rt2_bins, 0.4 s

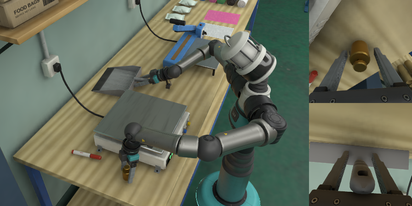R 474 -441 28, 81 -34 -47, 38 92 0, 52. L 569 176 25, 16 6 -98, -35 94 0, 60. Camera 558 938 1042, -10 -76 -65, -99 12 1

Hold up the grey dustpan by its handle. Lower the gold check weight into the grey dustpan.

0 128 128 128 128 128 128 211 128 128 128 128 128 128 186
